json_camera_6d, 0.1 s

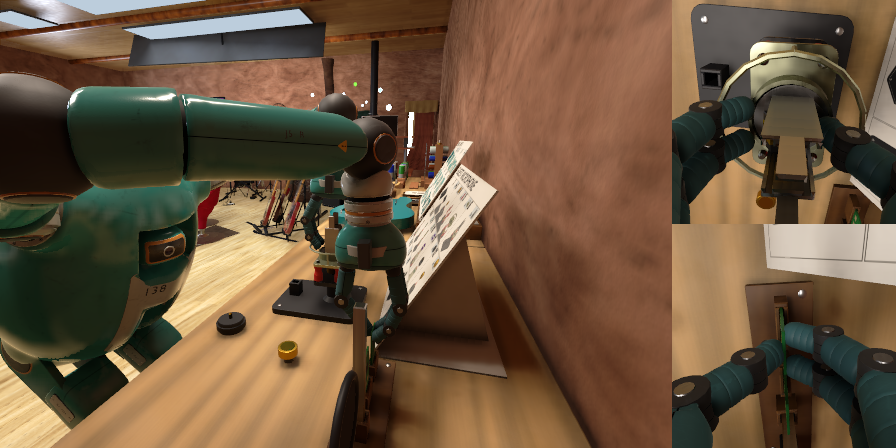R 50 139 438, 6 97 24, 96 1 -26, 0, tips 0 -8 145, 12 7 146, -12 7 147. L -8 33 631, -4 96 27, 97 10 -22, 37, tips 0 28 145, 12 -26 147, -12 -26 146. Base. Camera 328, -1 -97 -26
{"right": {"position": [0.050, 0.139, 0.438], "rotation": [0.258, -0.247, 0.934, 0.964, 0.006, -0.265], "gripper": 0.000, "thumb": [0.000, -0.008, 0.145], "index": [0.012, 0.007, 0.146], "middle": [-0.012, 0.007, 0.147]}, "left": {"position": [-0.008, 0.033, 0.631], "rotation": [0.237, -0.249, 0.939, 0.971, 0.099, -0.218], "gripper": 0.037, "thumb": [0.000, 0.028, 0.145], "index": [0.012, -0.026, 0.147], "middle": [-0.012, -0.026, 0.146]}, "base": [0.000, 0.000, 0.000]}

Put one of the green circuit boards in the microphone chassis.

{"right": {"position": [0.050, 0.139, 0.438], "rotation": [0.258, -0.247, 0.934, 0.964, 0.007, -0.264], "gripper": 0.000, "thumb": [0.000, 0.000, 0.142], "index": [0.012, 0.001, 0.144], "middle": [-0.012, 0.001, 0.144]}, "left": {"position": [-0.008, 0.034, 0.631], "rotation": [0.237, -0.249, 0.939, 0.971, 0.102, -0.218], "gripper": 0.027, "thumb": [0.000, 0.023, 0.145], "index": [0.012, -0.020, 0.147], "middle": [-0.012, -0.022, 0.147]}, "base": [0.000, 0.000, 0.000]}
